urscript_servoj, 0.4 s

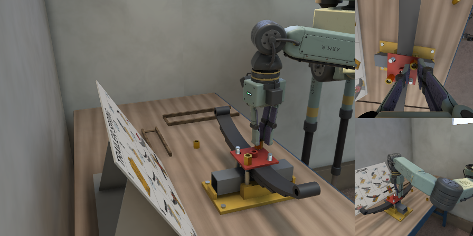R joints -68 103 77 101 74 100 63, 694 133 139, 0 0 -100, -99 15 0, 16. Torso joints 583. Base. Camera 1268 666 515, -49 -78 -39, -84 54 -3
servoj([-1.1939, 1.8055, 1.3403, 1.7617, 1.2928, 1.7412, 1.1017])
rq_move(220)
set_torso([0.583])
set_base([0.000, 0.000, 0.0000])

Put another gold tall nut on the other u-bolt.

servoj([-1.1807, 1.8099, 1.3466, 1.7452, 1.2899, 1.7393, 1.9707])
rq_move(238)
set_torso([0.582])
